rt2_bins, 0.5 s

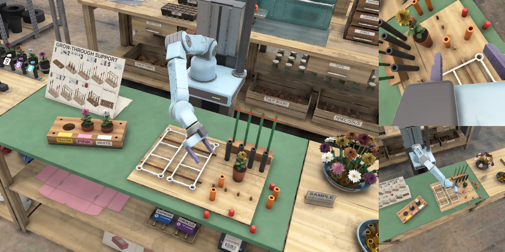R 734 291 147, 26 79 -56, 95 -32 0, 72. Base. Camera 1698 563 1064, -73 -28 -63, -40 92 5

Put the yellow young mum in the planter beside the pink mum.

0 85 169 106 128 128 188 1 128 128 128
